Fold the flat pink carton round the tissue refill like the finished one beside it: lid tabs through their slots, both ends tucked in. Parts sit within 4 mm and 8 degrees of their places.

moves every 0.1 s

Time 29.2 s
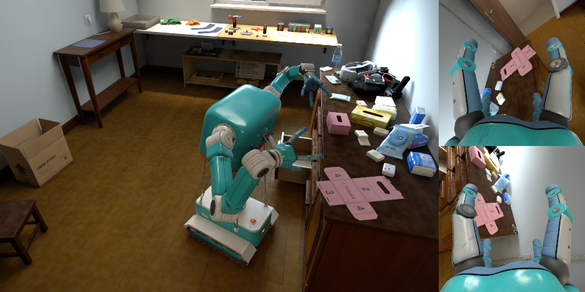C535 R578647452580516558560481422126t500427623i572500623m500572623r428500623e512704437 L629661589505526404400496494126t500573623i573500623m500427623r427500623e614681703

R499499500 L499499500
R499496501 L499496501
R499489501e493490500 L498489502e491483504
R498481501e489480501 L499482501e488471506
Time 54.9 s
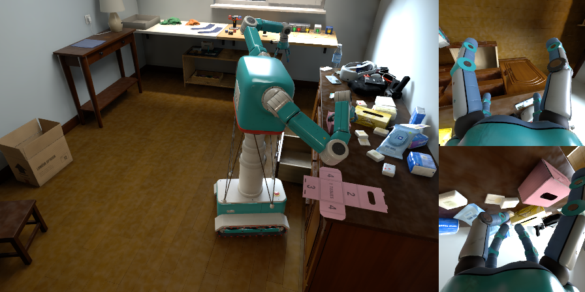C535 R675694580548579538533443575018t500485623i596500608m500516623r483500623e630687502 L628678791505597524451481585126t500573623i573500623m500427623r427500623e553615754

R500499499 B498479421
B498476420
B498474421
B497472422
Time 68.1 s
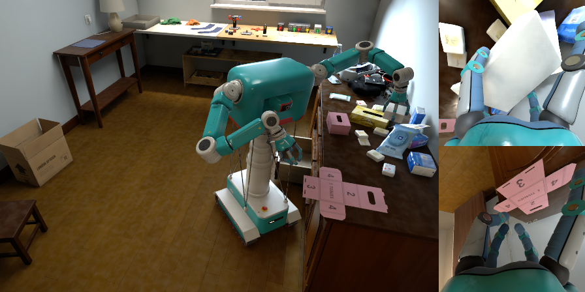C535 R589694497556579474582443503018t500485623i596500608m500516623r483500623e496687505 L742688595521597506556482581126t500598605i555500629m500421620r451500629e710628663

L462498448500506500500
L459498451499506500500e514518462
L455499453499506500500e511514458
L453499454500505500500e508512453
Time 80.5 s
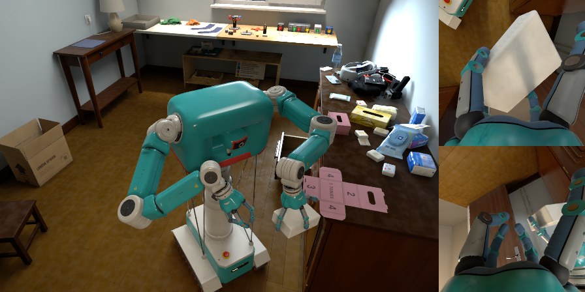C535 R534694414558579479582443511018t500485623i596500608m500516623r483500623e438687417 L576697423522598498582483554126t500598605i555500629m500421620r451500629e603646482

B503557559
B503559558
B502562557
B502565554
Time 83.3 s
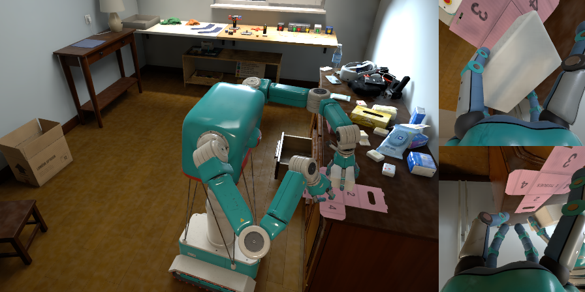C535 R607694448558579521555443561018t500485623i596500608m500516623r483500623e534687387 L634697481518598513528483595126t500598605i555500629m500421620r451500629e617646544

hold
L500500500 B499500494
R497504500 L496508498502500499500
R493507508501499499500 L494517505504499498500
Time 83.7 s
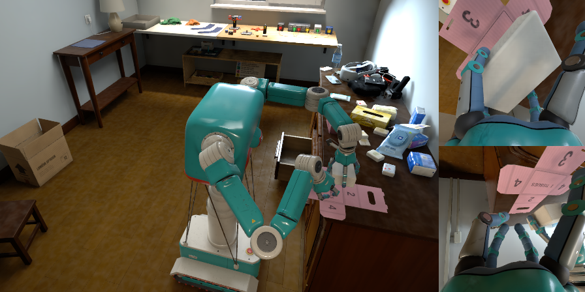C535 R610695451557579523553443563018t500485623i596500608m500516623r483500623e542687388 L636700485518597515524481595126t500598605i555500629m500421620r451500629e616647550

R499512510500499500500 L495527507504499499500
R501514511500498500500 L498528509505497499500
R501512515500497500500 L497525512504497499500
R502512517500496500500 L499523512502498499500
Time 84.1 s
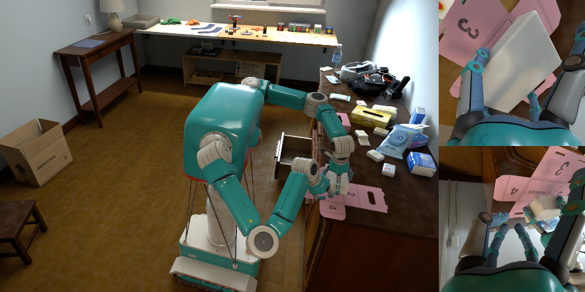C535 R609702456556579525552443564018t500485623i596500608m500516623r483500623e540691390 L634712489519596521522475594126t500598605i555500629m500421620r451500629e616653549

R503513515500497500500 L501521507501498499500
R501513513500497500500 L500519503
R499508509 L498511501
L499504500
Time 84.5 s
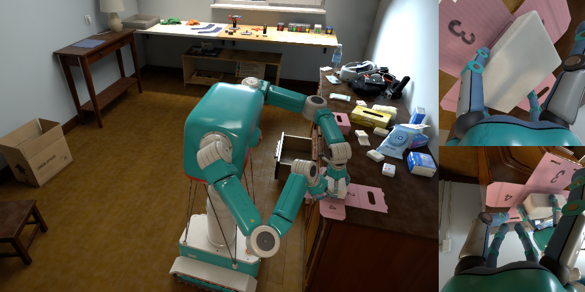C535 R610706460556579527550443566018t500485623i596500608m500516623r483500623e541694393 L634719490520596522521474594126t500598605i555500629m500421620r451500629e616658549

L500499500
hold
hold
hold
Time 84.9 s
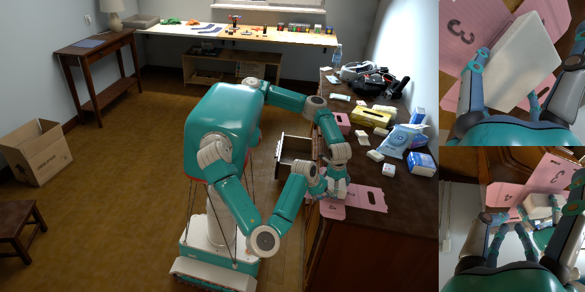C535 R610706460556579527550443565018t500485623i596500608m500516623r483500623e541694393 L634719490520596522521474594126t500598605i555500629m500421620r451500629e616658549

hold
hold
hold
L498499496
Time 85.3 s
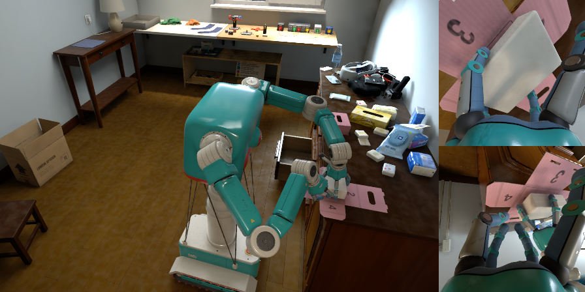C535 R610706460555579527550443566018t500485623i596500608m500516623r483500623e541694393 L634719490519596522520474594126t500598605i555500629m500421620r451500629e616658550

L497501493500501500500
L497503493
L497504495500501500500
L498505498
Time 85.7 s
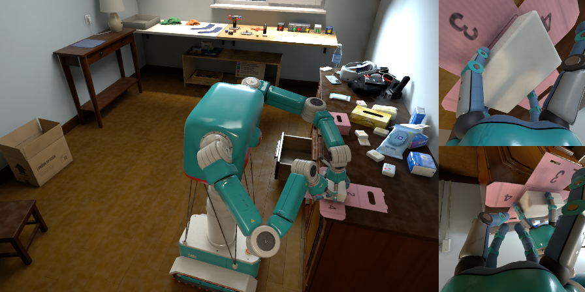C535 R610706460555579527549443566018t500485623i596500608m500516623r483500623e541694393 L633721487520596522522474594126t500598605i555500629m500421620r451500629e614659547

L499505499
L499503500
hold
hold
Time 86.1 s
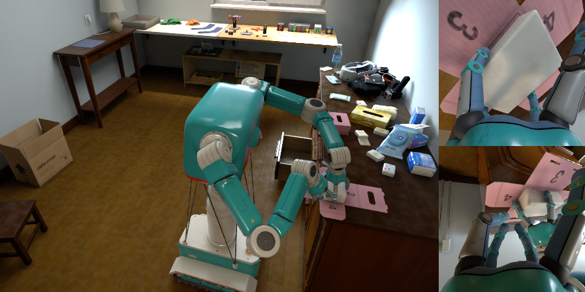C535 R610706460555579527549443566018t500485623i596500608m500516623r483500623e541694393 L633723487520596522522474594126t500598605i554500629m500421620r451500628e614660546

Li498500501m500490494r496500500
Li496500502r499500501
Li502500500m500491494r492500499
Li508500498m500491493r491500498
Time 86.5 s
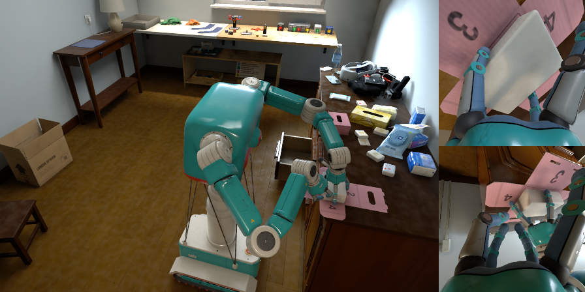C535 R610706460555579527549443566018t500485623i596500608m500516623r483500623e541694393 L633723487520596522522474594126t500598605i556500629m500412614r446500628e614660547

Li511500497m500491493r489500498
Li511500497m500492493r493500499
Li511500497m500494495r492500498
Li507500497r490500497
